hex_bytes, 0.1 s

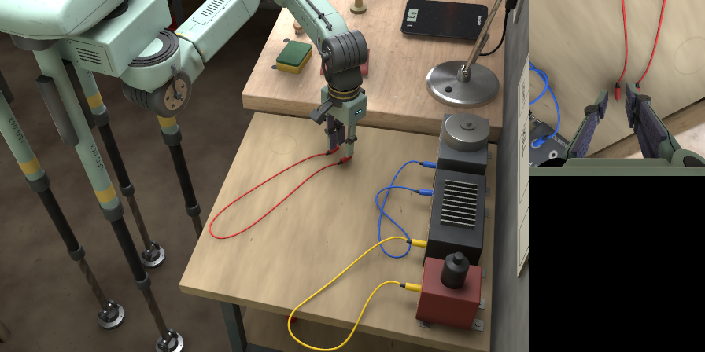R 102 906 916, 1 100 0, -62 1 79, 28. Base. Camera 968, -6 74 68, 100 8 0

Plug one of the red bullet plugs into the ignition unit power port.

80180480A8028037EAC33800800800
